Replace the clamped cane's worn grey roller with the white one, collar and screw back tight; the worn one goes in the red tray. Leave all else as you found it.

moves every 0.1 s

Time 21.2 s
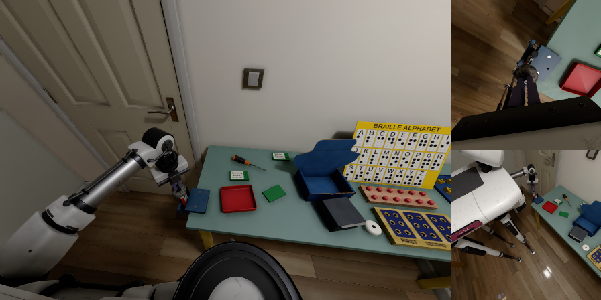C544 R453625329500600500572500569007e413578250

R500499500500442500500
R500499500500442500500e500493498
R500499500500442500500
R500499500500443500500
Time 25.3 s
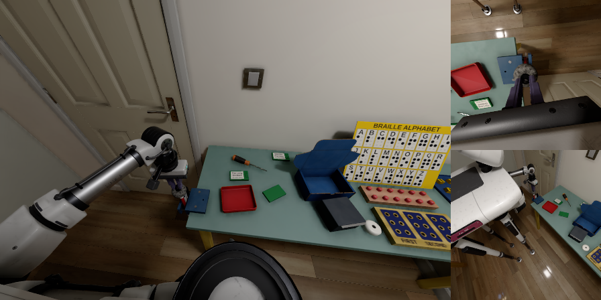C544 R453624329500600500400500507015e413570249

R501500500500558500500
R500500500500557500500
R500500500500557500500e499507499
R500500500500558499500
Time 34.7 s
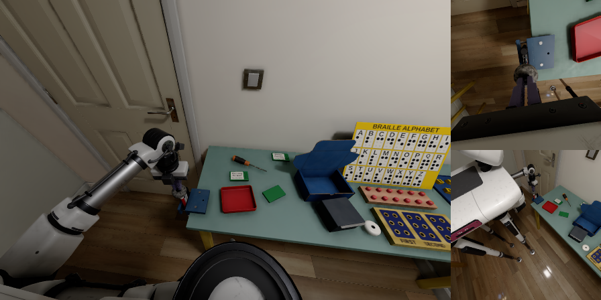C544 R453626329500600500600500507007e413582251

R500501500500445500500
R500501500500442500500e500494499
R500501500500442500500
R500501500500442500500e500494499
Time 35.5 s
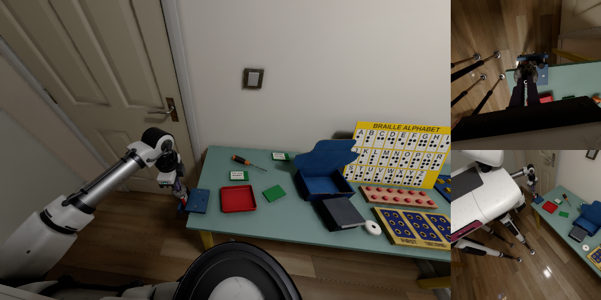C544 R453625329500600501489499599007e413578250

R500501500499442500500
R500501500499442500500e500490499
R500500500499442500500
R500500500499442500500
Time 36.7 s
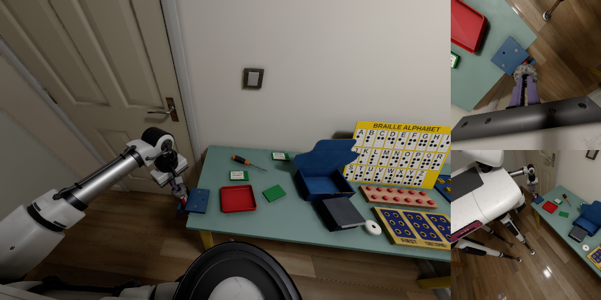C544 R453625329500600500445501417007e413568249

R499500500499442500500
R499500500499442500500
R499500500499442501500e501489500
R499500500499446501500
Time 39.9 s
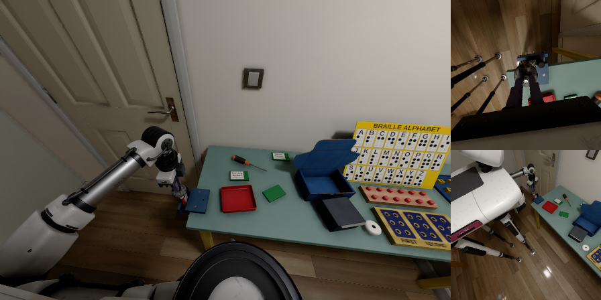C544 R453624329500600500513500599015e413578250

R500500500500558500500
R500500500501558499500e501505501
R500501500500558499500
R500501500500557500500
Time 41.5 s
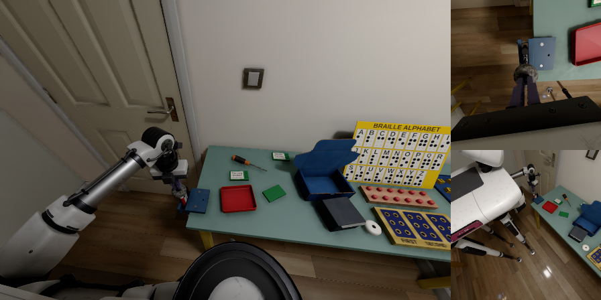C544 R453625329500600500599500516007e413580250

R500500500500445500500
R500500500500443500500e500492498
R500500500499442500500
R500500500500442500500e500491498
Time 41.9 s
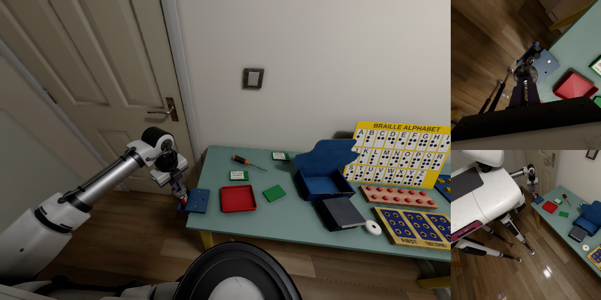C544 R453625329500600500557500582007e413574249

R500500500500442500500
R500500500499442500500e501489501
R500500500499442500500
R500500500500442500500
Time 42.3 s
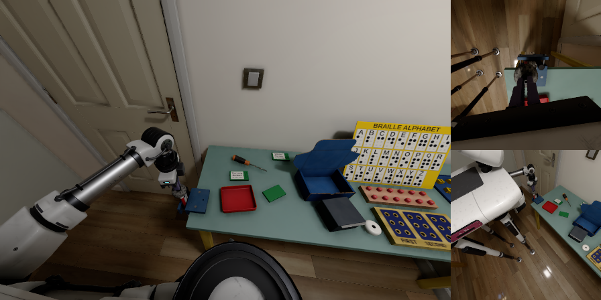C544 R453625329500600500479500598007e413571249

R500500500500443500500e501491499
R500500500499443500500
R500500500499442500500e502487502
R500500500499442500500
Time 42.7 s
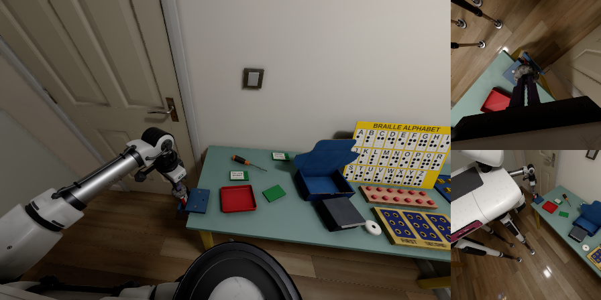C544 R453625329500600500414500552007e413567249

R500499500499442500500e500497500
R500499500500442500500
R500499500500442500500
R500499500500442500500e502490501
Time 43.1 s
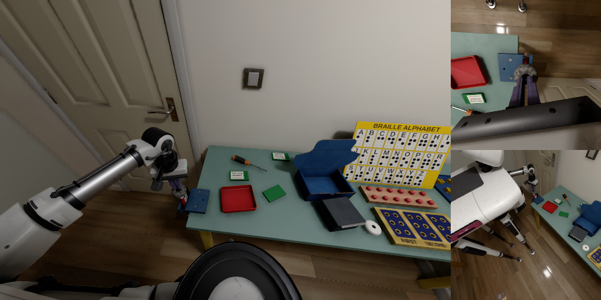C544 R453625328500600500404500473007e414566248

R500499500499442500500
R499499500500443500500e503485500
R499498500500443500500
R500498500500442500500e503485499
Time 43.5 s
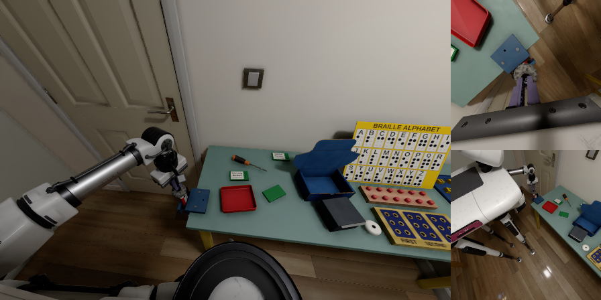C544 R453624329500600500453500412007e414560248

R500499500500442500500
R499499500499442500500e504484501
R500499500500442500500
R500498500500446500500
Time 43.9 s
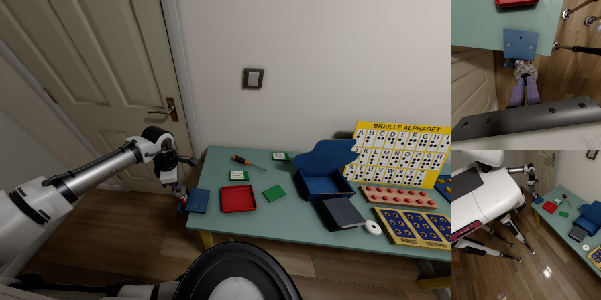C544 R453624329500600500533500406007e416554248

R500499500500465500500e503490500
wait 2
R500500500500500500500
hold
R500499500
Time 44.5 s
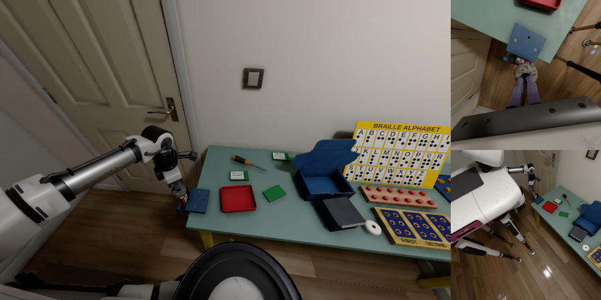C544 R453624329500600500552500415007e417552248

R500496500
R501492500
R503487501500501500500
R509485502500503500500
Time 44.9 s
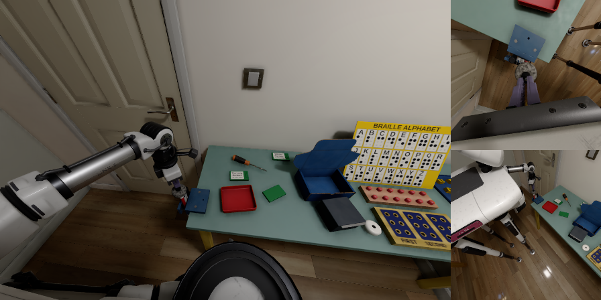C544 R454620329500600500551500414007e417551248

R521489504500506500500
R532497506500509500500
R538507507500510500500
R537517507500511500500e502503532
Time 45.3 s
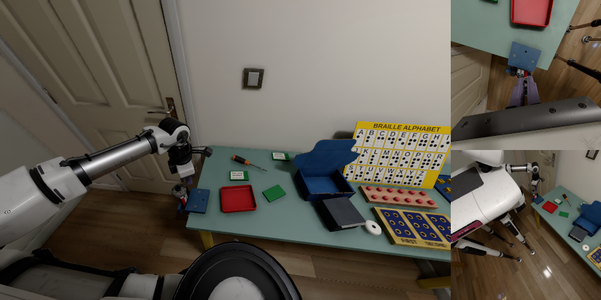C544 R466620331500600500540500408007e418550256

R529530506500511500500e500510529
R519542503500512499500e498517522
R510547501500511499500e497524517
R504545500500510500500e496525512
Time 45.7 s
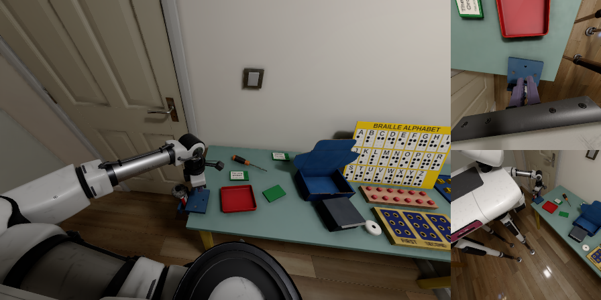C544 R473637333500600500525500403007e417556266

R501538500501506500500e498521509
R500531500
R500521500
R500512500
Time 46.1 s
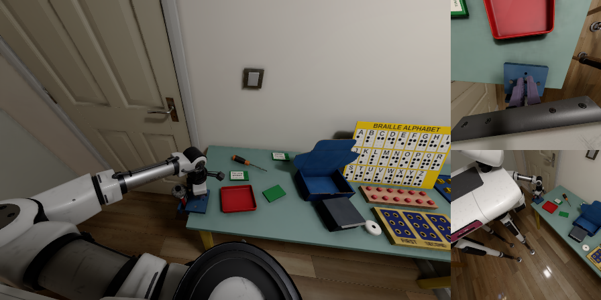C544 R473648333500600501522500402007e416563269

R500505500
hold
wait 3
R500504500
R500509500
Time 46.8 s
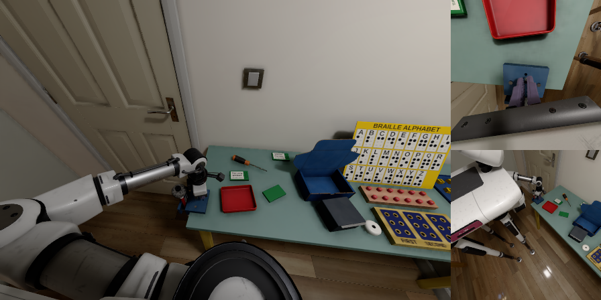C544 R473649333500600501522500402007e416564270

R500513500
R500514500
R500513500
R500511500
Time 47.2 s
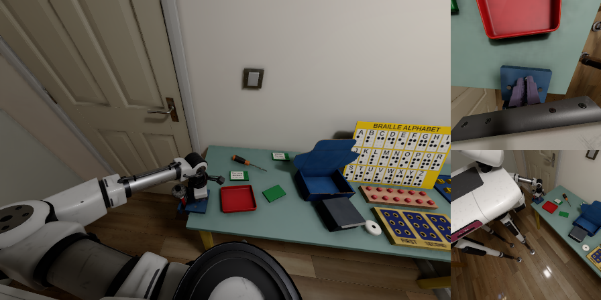C544 R473655333500600501522500402007e416568271

R500509500
R500507500
R500504500
hold
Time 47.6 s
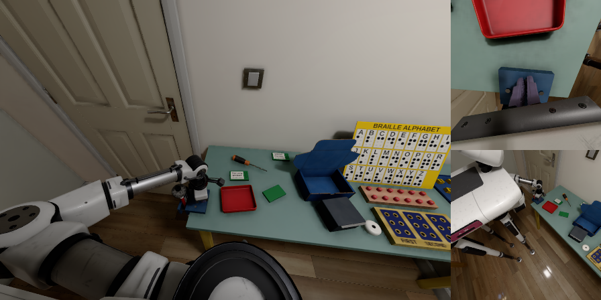C544 R473657333500600501522501402007e416570271

R500502500499500500500
hold
hold
R500502499500500500524
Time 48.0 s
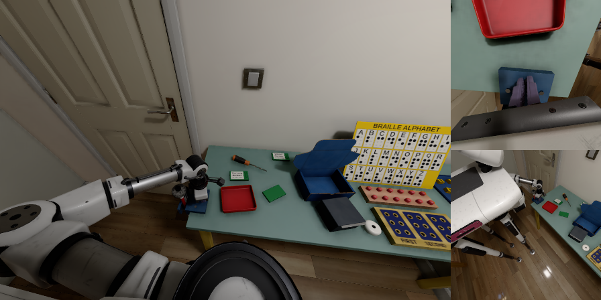C544 R473657333500600500522500402007e416570272

hold
hold
R500501500
hold
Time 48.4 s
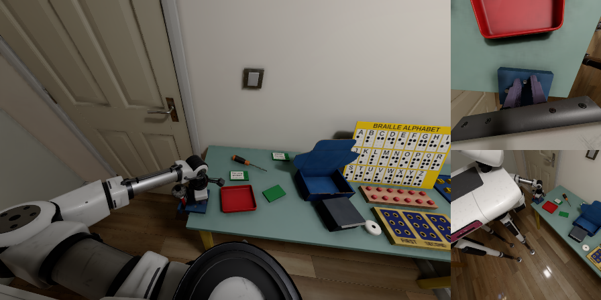C544 R473657333500600500522500402029e416570272

R500501501
hold
hold
R500500500
R500495500e502494502
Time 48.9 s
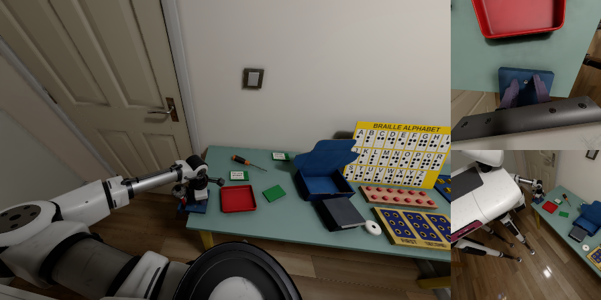C544 R473657333500600500522500402031e416570272

R500488500
R500475500
R499464500
R499454501e502474490
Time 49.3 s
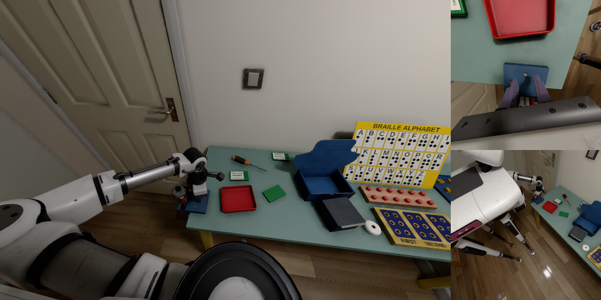C544 R473646333500600500522500402031e416564270

R498449500e503470487
R494447499
R487450498
R475463496
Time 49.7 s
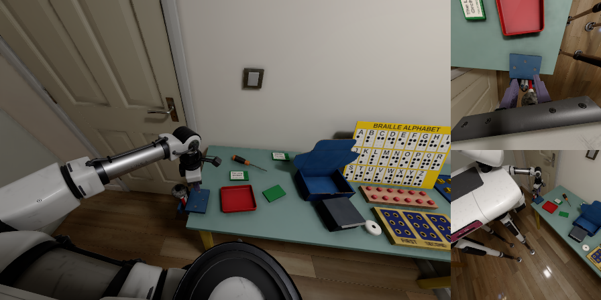C544 R470625332500600500521500402031e417553263

R464477493
R460491492
R463500493e497503472
R474510495e498505484
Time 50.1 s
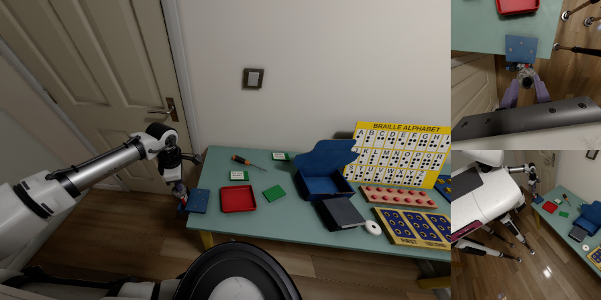C544 R455622329500600500522500402031e416553250

R486515497e498506493
R495515499
R499510500
R501505500
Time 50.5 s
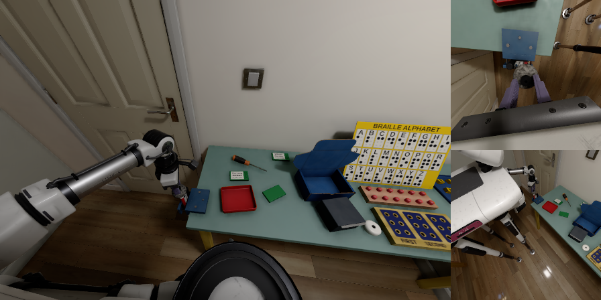C544 R453627329500600500522500402031e416555249

R501502500
hold
hold
R500500500500500500486
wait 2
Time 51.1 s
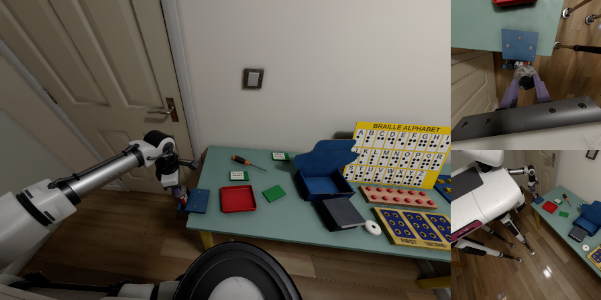C544 R453627329500600500522500402026e416556249

hold
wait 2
R500499500500500500496
R500494500500501500500
R501488502500502500500
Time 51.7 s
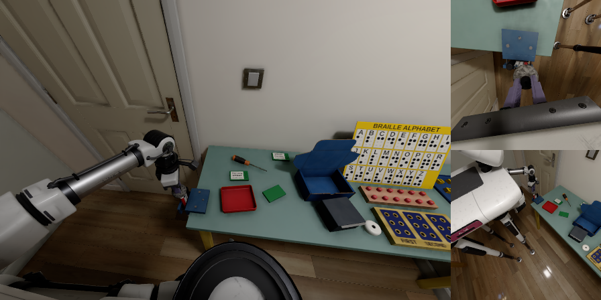C544 R453627329500600500521500402021e416555249

R506485509500505500500
R514486519500508500500
R523491531500510500500
R531497539500512500500e508497552
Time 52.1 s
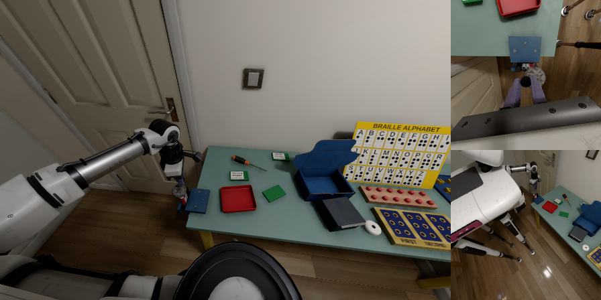C544 R458621336500600500511500401021e416554258

R535501543500514500500
R535502544500514500500
R534508543500514500500
R532516541500514500500e518512551
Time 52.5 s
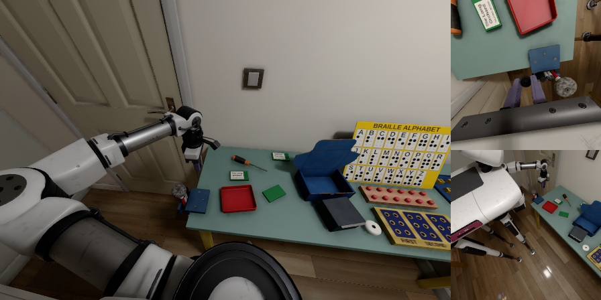C544 R472622354500600499492499400021e422556281

R527530533501514500500e516517542
R519543523501514500500e512524532
R510552512501514500500e505529519
R504555504501514500500e502530511
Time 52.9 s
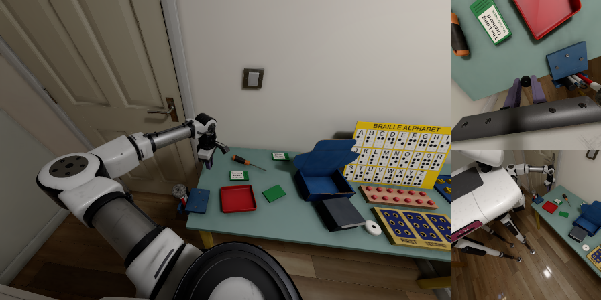C544 R480638365500600500472500404021e427565295

R501552500500513500500e500528506
R501546499500511500500e500525504
R501536499500507500500e502519505
R500527499e500515502
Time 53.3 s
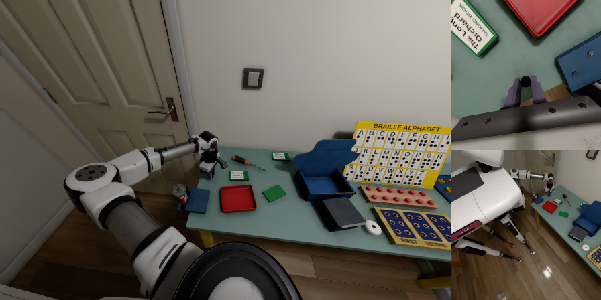C544 R480657365500600500458500409021e428575298

R499517499e500509500
R500510500e499505499
R500505500e499502501
hold
